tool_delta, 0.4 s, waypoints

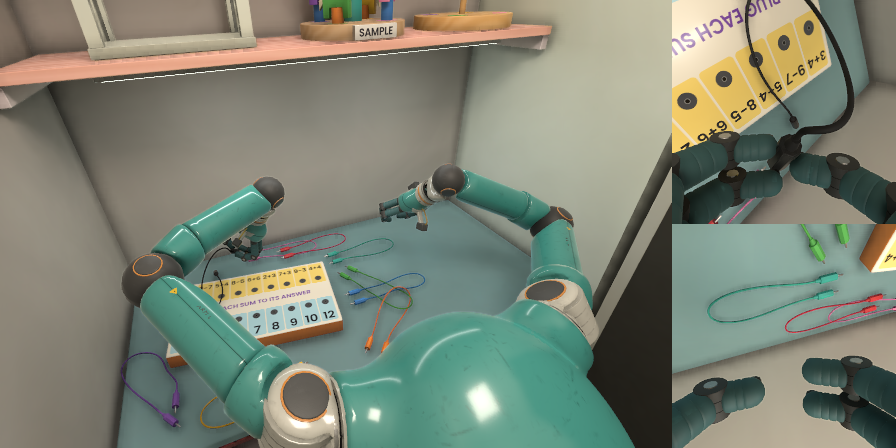R 139 524 854, -44 72 53, -89 -26 -37, 22, tips 0 -20 129, 12 19 131, -12 19 131. L -289 550 751, -53 82 21, -80 -57 20, 5, tips 0 12 129, 12 -12 132, -12 -8 129. Base. Camera 716, -2 54 84, 100 4 0

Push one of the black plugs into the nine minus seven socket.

R500500500500500500499t500501499i500500500m500500500 L518536529481507557495t500497498i500505498m500499501
